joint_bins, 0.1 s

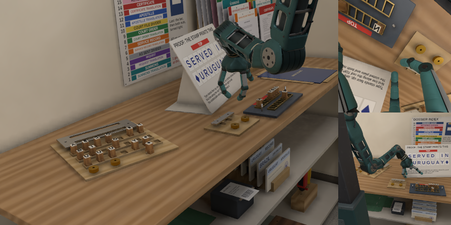R joints 28 11 93 -37 -78 -117, 418 -254 83, 9 -7 -99, 0 100 -7, 93, tips 0 -117 132, 21 12 153, -20 12 153. Torso joints 755. Base. Camera -237 947 519, 59 -74 -34, -80 -60 -8

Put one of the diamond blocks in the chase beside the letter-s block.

112 123 134 122 121 145 161 128 128 128 128 128 128 128 128 128 128 128 128 128
